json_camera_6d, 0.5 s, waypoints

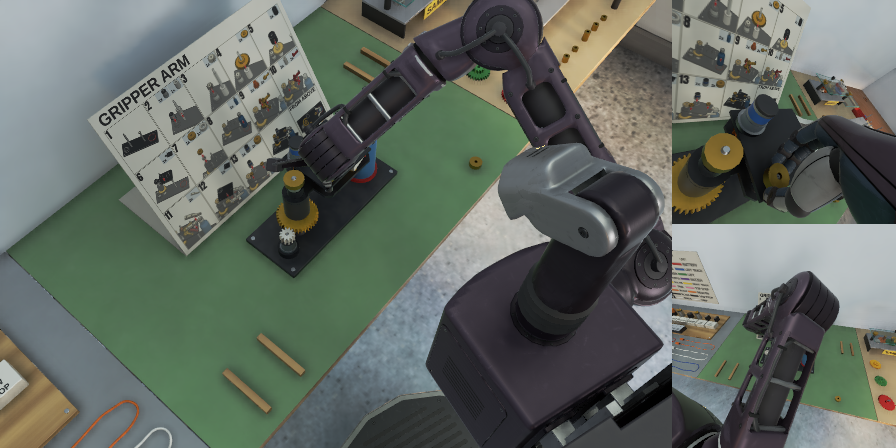R -13 -84 1048, 1 53 85, 9 -84 53, 21, tips 12 22 104, 20 56 105, 5 55 106, -9 35 47, -18 35 43. Base. Camera 1022, 0 -53 -85
{"arm": {"position": [-0.013, -0.084, 1.048], "rotation": [-0.996, -0.074, 0.054, 0.091, -0.843, 0.530], "gripper": 0.021, "thumb": [0.012, 0.022, 0.104], "index": [0.020, 0.056, 0.105], "middle": [0.005, 0.055, 0.106], "ring": [-0.009, 0.035, 0.047], "little": [-0.018, 0.035, 0.043]}, "base": [0.000, 0.000, 0.000]}

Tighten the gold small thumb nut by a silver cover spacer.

{"arm": {"position": [-0.013, -0.086, 1.048], "rotation": [-0.747, 0.565, -0.352, -0.665, -0.633, 0.396], "gripper": 0.026, "thumb": [0.012, 0.020, 0.104], "index": [0.020, 0.059, 0.105], "middle": [0.005, 0.058, 0.105], "ring": [-0.009, 0.035, 0.048], "little": [-0.018, 0.035, 0.045]}, "base": [0.000, 0.000, 0.000]}
